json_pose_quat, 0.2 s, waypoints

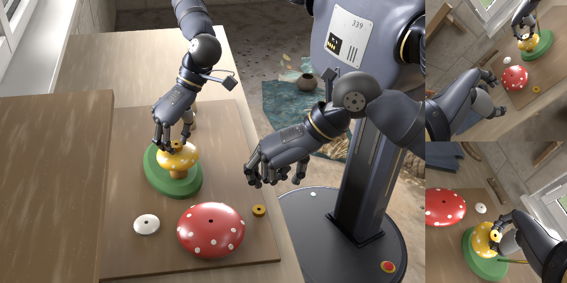R 549 -50 137, -1 0 -100, 98 19 -1, 23, tips 15 28 124, 24 66 125, 6 66 125, -10 43 56, -22 42 51. L 470 220 215, 0 0 -100, -86 50 0, 54, tips 15 -12 124, 23 -81 125, 6 -81 126, -10 -40 66, -21 -39 59. Base. Camera 859 674 793, -38 -67 -64, -87 50 -1
{"right": {"position": [0.549, -0.050, 0.137], "rotation": [0.002, -0.635, -0.773, 0.003], "gripper": 0.023, "thumb": [0.015, 0.028, 0.124], "index": [0.024, 0.066, 0.125], "middle": [0.006, 0.066, 0.125], "ring": [-0.010, 0.043, 0.056], "little": [-0.022, 0.042, 0.051]}, "left": {"position": [0.470, 0.220, 0.215], "rotation": [0.002, 0.498, -0.867, 0.001], "gripper": 0.054, "thumb": [0.015, -0.012, 0.124], "index": [0.023, -0.081, 0.125], "middle": [0.006, -0.081, 0.126], "ring": [-0.010, -0.040, 0.066], "little": [-0.021, -0.039, 0.059]}, "base": [0.000, 0.000, 0.000]}

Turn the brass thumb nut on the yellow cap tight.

{"right": {"position": [0.550, -0.051, 0.138], "rotation": [0.003, -0.797, -0.603, 0.003], "gripper": 0.007, "thumb": [0.016, 0.046, 0.119], "index": [0.023, 0.059, 0.123], "middle": [0.005, 0.058, 0.122], "ring": [-0.011, 0.043, 0.055], "little": [-0.021, 0.041, 0.052]}, "left": {"gripper": 0.055, "index": [0.023, -0.082, 0.125], "middle": [0.006, -0.082, 0.125], "ring": [-0.010, -0.041, 0.065], "little": [-0.022, -0.039, 0.059]}}
